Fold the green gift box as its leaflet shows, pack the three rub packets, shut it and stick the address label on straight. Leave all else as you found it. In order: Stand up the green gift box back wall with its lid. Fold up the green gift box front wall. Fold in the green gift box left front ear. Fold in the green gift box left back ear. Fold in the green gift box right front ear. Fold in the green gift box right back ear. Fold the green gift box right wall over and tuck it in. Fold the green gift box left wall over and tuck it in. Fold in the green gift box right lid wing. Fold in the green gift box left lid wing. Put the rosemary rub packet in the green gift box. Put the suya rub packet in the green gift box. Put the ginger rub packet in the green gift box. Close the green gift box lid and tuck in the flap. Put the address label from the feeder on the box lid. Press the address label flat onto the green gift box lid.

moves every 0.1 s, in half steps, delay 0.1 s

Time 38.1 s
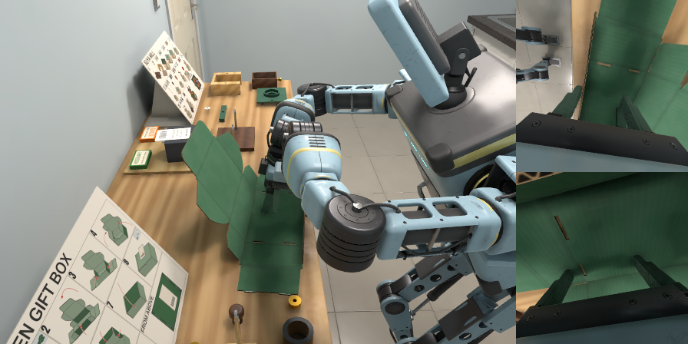C534 R505683487475597504489501401109e544638556 L521664450488599503402488513070e536613372

L532472446505500484500
L522484426509500482467
L528498421510500487500
L542506426508500493500e541510418
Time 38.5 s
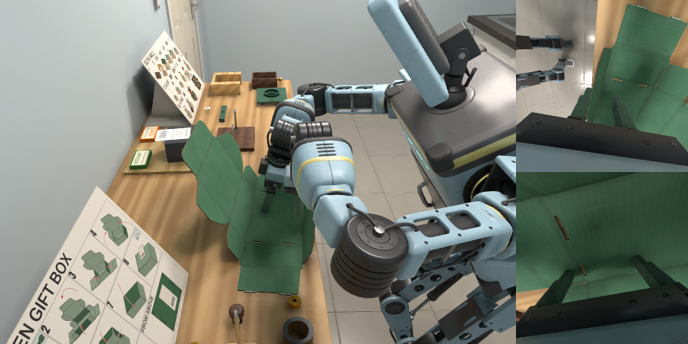C534 R505683487475597504489501401109e544638556 L529659437499600508401498512031e540613359

L553512432505500496500e546508422
L551512438e545510429
L528508464501500498500e528506461
L506506489
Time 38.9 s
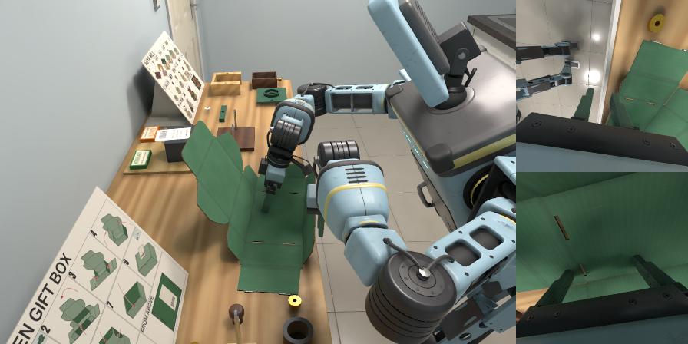C534 R505683487475597504489501401109e544638556 L540661422500599511401498512031e550616341

hold
hold
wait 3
L494504501
hold
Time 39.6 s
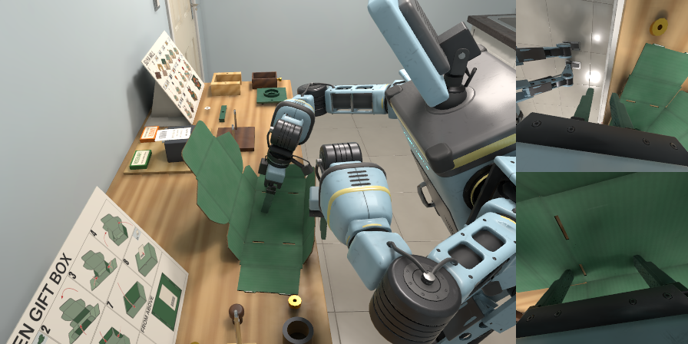C534 R505683487475597504489501401109e544638556 L540661422500599511401499512031e551616340

hold
hold
L496534499
L493564499
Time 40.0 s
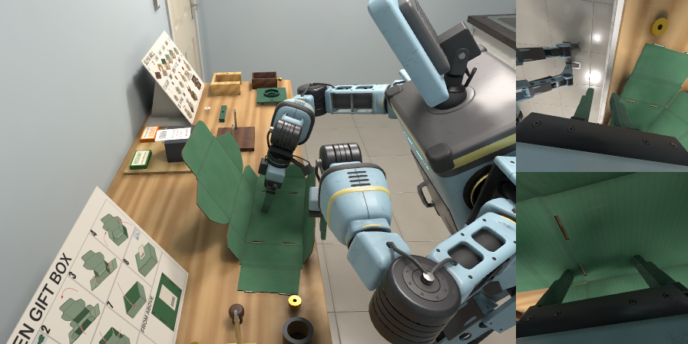C534 R505683487475597504489501401109e544638556 L540662422500599511401499512031e551616340

L479568501
L465554506501502498509
L449526511
L437498519500500500525e480492530
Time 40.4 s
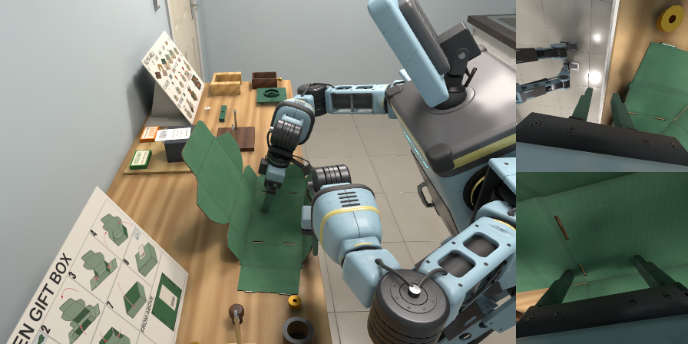C534 R505683487475597504489501401109e544638556 L536674423501599512401500513039e550624340

L446490537
L469488557498500499515
L487490569496500499500
L499494573492500501492
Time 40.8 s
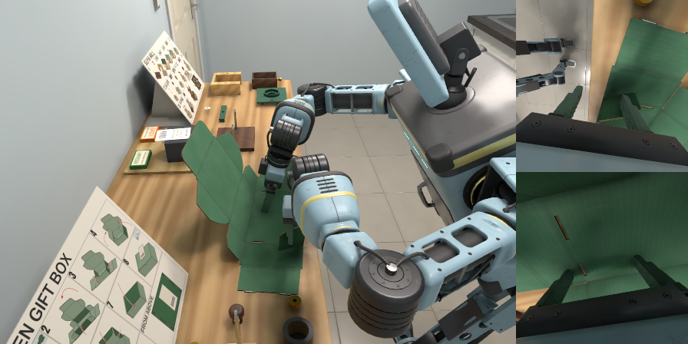C534 R505683487475597504489501401109e544638556 L527671432501599510401499513068e545622349

L512502570489500501500
L519510563486500502479e472482579
L516512545e482490559
L508514529497502500472
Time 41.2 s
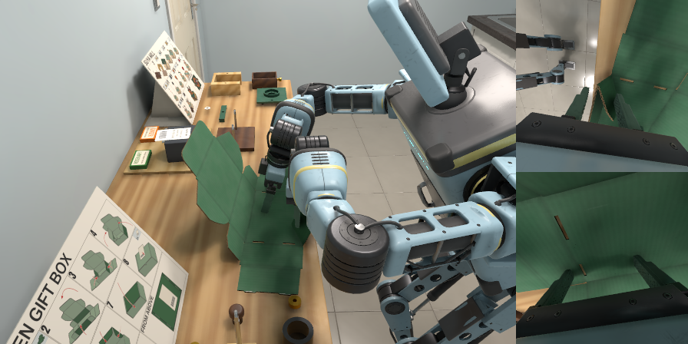C534 R505683487475597504489501401109e544638556 L531672446499600501401499512041e537619366

L489514517
L473514512500500500479
L474514510
L488514509
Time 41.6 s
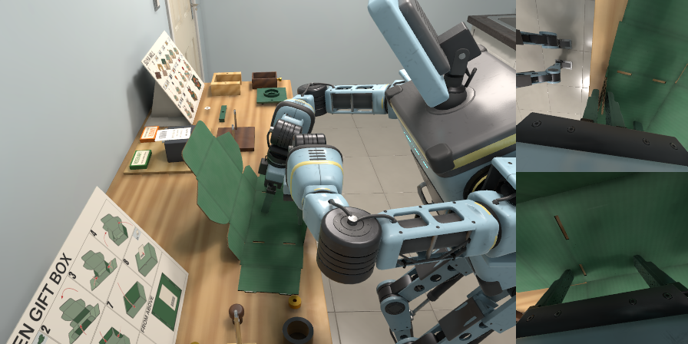C534 R505683487475597503489501401109e544638557 L527673449497600501401497512011e536619371

hold
hold
hold
L499510507502502497524
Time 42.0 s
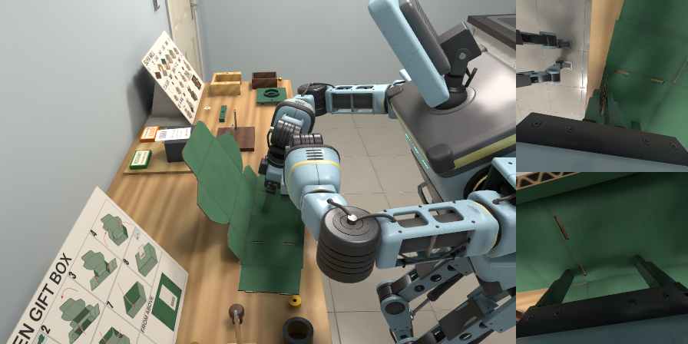C534 R505683487475597504489501401109e544638557 L526673449498600500401498512010e535619372

L508490506
L513466503
L513448500
L507448498501500498486
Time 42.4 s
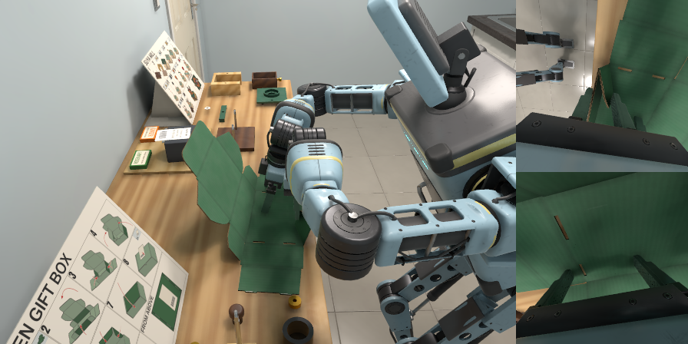C534 R505683487475597504489501401109e544638556 L529668450499600501401499513034e535618372

L475452490510500497500
L437460477518500496474e513490457
L427476456525500497500
L433492440531500499500
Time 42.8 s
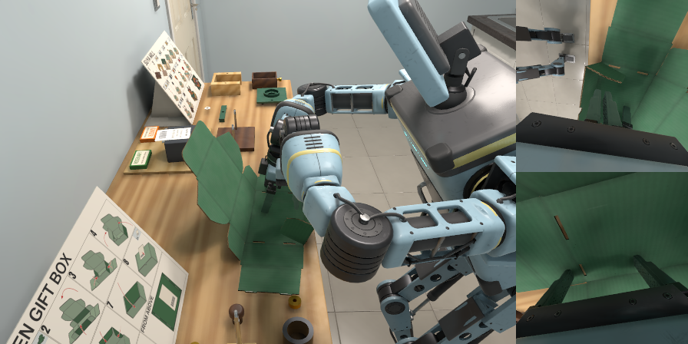C534 R505683487475597504489501401109e544638556 L522658446500599511401499513005e537614367

L440502431533500500500
L443502430533500500500
L438504437533500500500
L434506444528500499500
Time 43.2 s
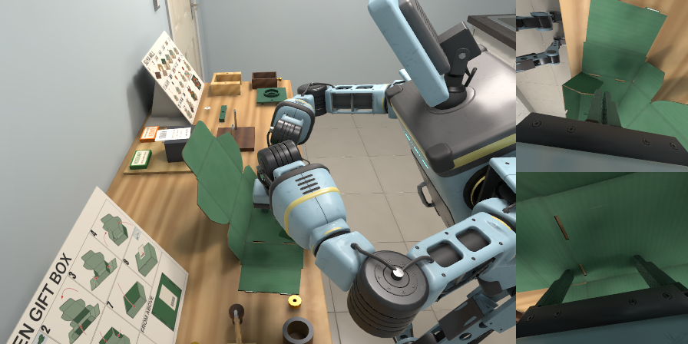C534 R505683487475597504489501401109e544637556 L510657431500594535401496512005e545622348

L456506469516500499500
L482504491
hold
hold
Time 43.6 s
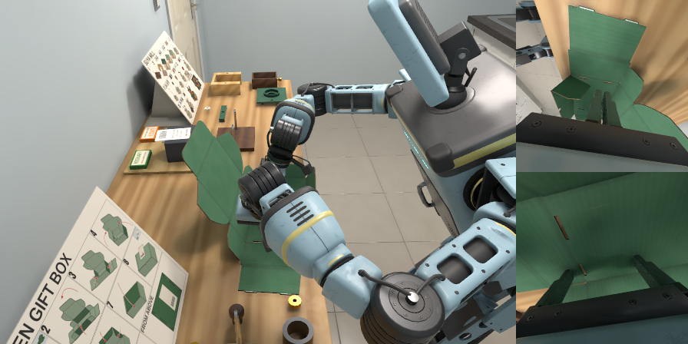C534 R505683487475597504489501401109e544637556 L503657425500590544401494512005e549626342

L497504500500500500500
hold
L473504502503500500500
L435508503504500501500e484502523
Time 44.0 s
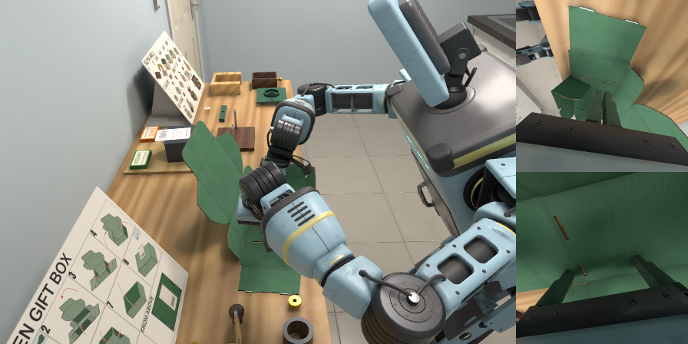C534 R505683487475597504489501401109e544637556 L502657425500589545401494512005e549626342

L408514505506498502500e475504539
L400514508508498503500e468504551
L399514510506500502500e469502560
L397512509506500502500
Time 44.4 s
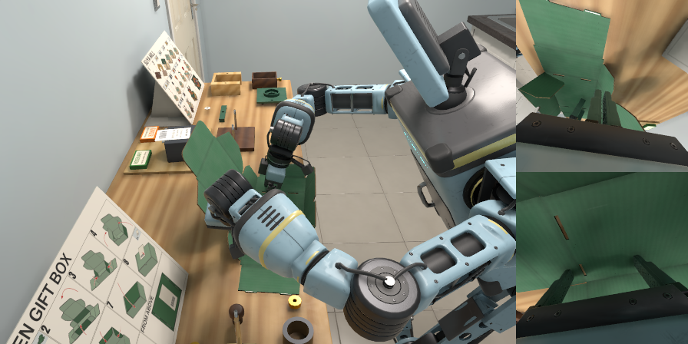C534 R505683487475597504489501401109e544638556 L484659426498587549401492511005e544627350

L420528509505498504500
L463558509502498507500
L497574508500496510500
L518568509500496513500
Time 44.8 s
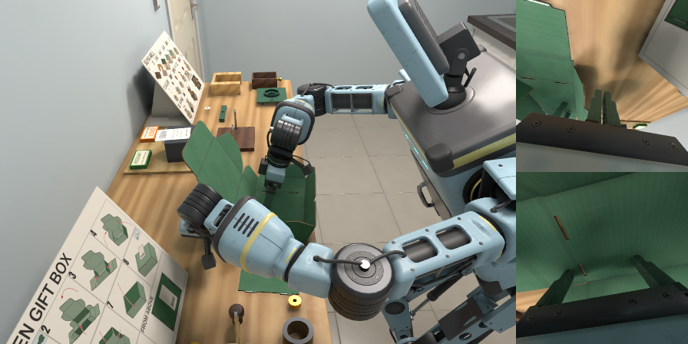C534 R505683487475597504489501401109e544638556 L471668428495586551401488510005e539630361

L534550509502494517500e533528442
L548528504501494521500e540514429
L553506500500494526500e541504431
L556502503498494526500
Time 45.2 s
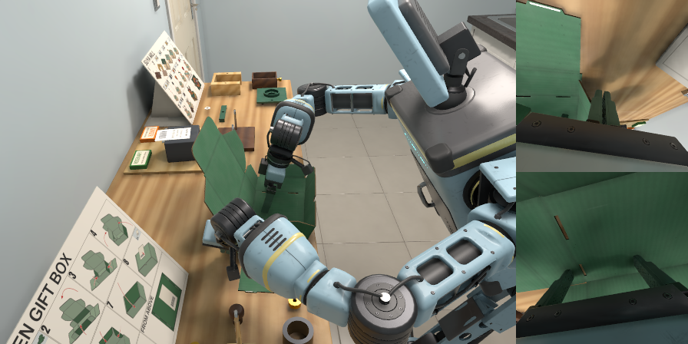C534 R505683487475597504489501401109e544638556 L479674429479583552404473505003e545636349

L552498515491492521500
L547490534480494512500
L537488547472496504500
L524492541466496494500
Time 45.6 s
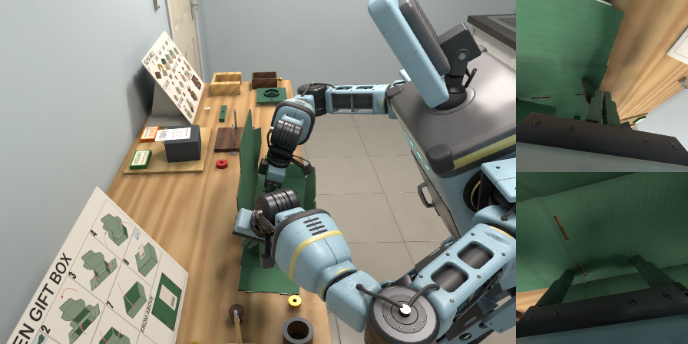C534 R505683487475597503489501401109e544638557 L491672432466584542408461503005e550634342

L517498541465496490500
L512502540463494492500
L510508543467494497500
L502512552471496505500e467472588
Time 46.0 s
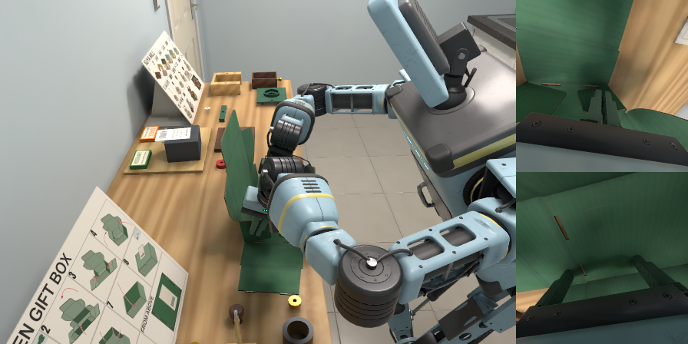C534 R505683487475597504489501401109e544638556 L496671441469593518406467509005e541627356

L491520561479496511500
L474530563489498514500
L487516543498498503500
L526480512499498482500
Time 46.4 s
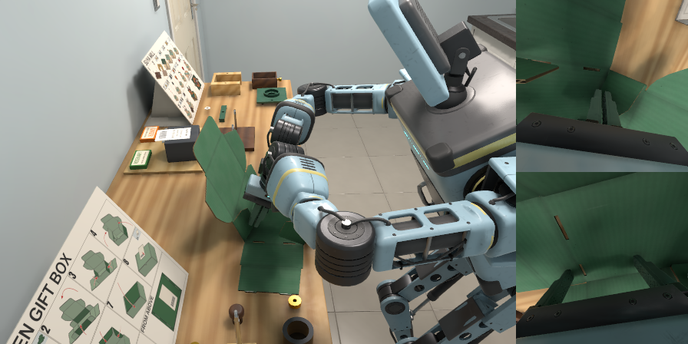C534 R505683487475597504489501401109e544637556 L494676453461592505409461512005e535624374

L549452492501492476536
L546448483506478482500
L530456480509468492500
L518466483510466500500
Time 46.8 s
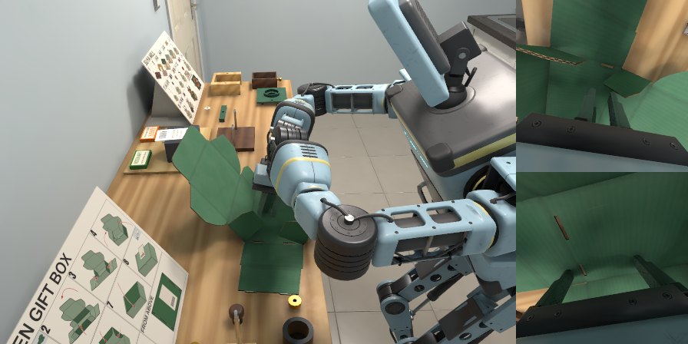C534 R505683487475597504489501401109e544637556 L504666452473596505404473499031e535621374

L508474486512466504500e505486481
L504480488512466507500e506484479
L503486490514464505519
L501490488514466505500
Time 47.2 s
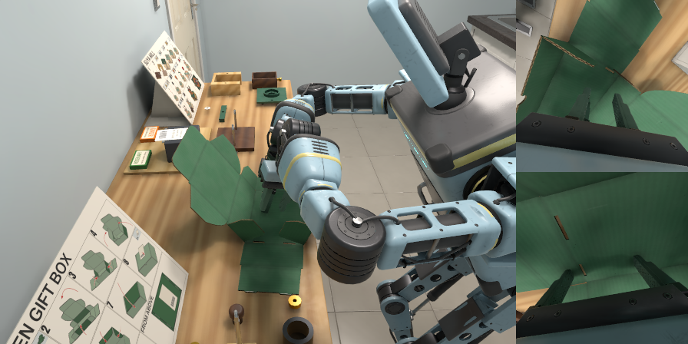C534 R505683487475597504489501401109e544638556 L507660449468594506409471472041e536618370

L501496488514466505500
L500496490516466505500
L501498493516466505500
L501500493515466504500
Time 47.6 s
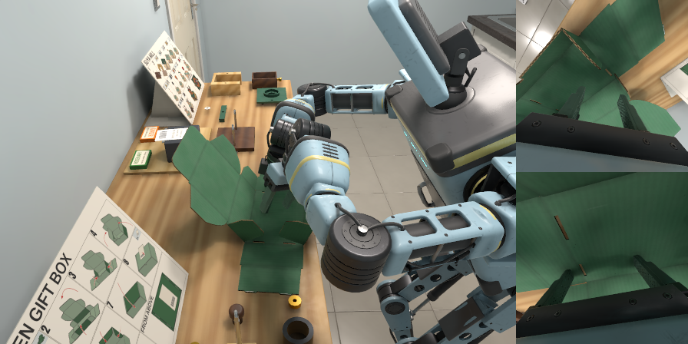C534 R505683487475597504489501401109e544638556 L508658446462592508421472446060e537618366

L501502493516466502500
L499504492518468503500
L499504492516468505500
L499504492515466504500
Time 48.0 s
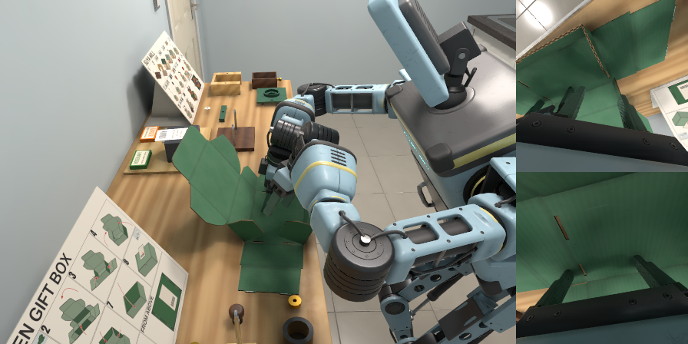C534 R505683487475597504489501401109e544638556 L509658445457590510438479424060e538621363

L499504492516466502500
L499506492518466503500e503506492
L499506492518468503500
L499504492518468503500
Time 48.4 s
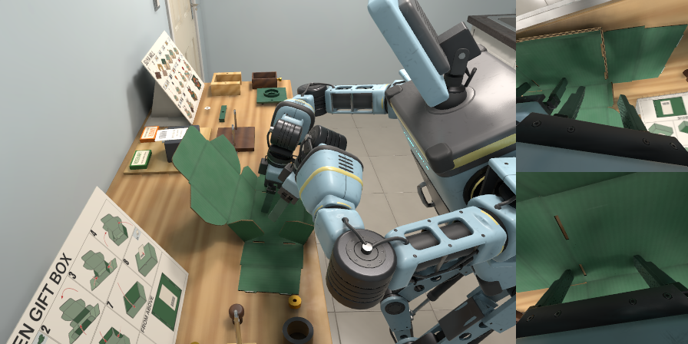C534 R505683487475597504489501401109e544638556 L510658443452587509461488409060e539623361

L500504490518466503500
L499506492516466505500
L499506494512474504500
hold
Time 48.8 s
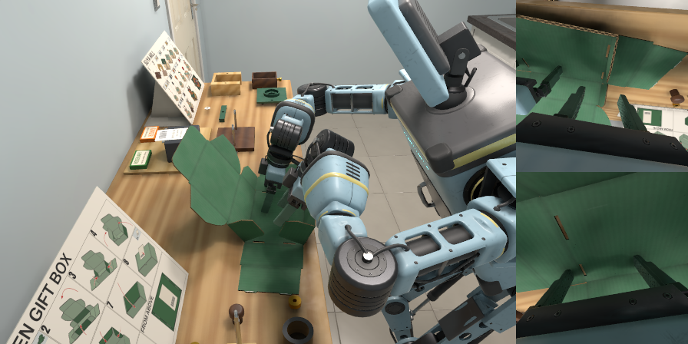C534 R505683487475597504489501401109e544638556 L511659441447584508485500401060e539626360

L496502499501498498500
L494502501
hold
L497522500
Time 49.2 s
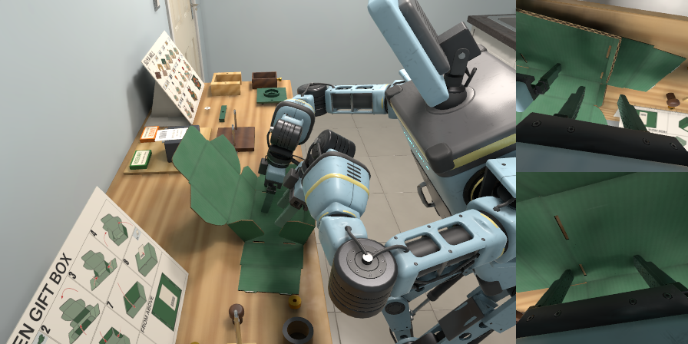C534 R505683487475597504489501401109e544638556 L511659440447584508488501401060e539626360

L498558499
L497584498e506540492
L497590498e508542493
L497574498498500499500e506536495
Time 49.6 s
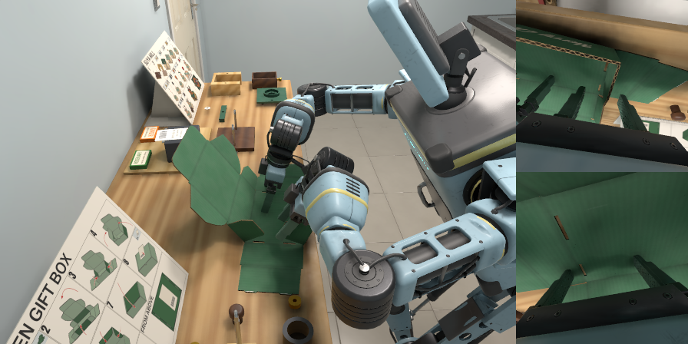C534 R505683487475597504489501401109e544638556 L511672440447584507487501401060e540632359

L498548499
L489524501
L472512504
L461514505
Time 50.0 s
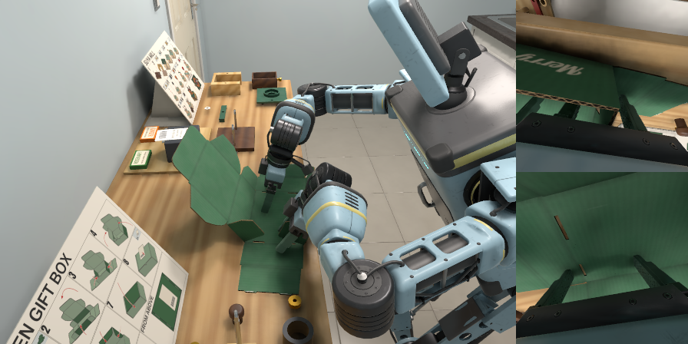C534 R505683487475597504489501401109e544638556 L510679440447585507487500401060e541637359

L459514504
L465516503500500500500
L472520504500500500500
R499524502 L480526502500500497500
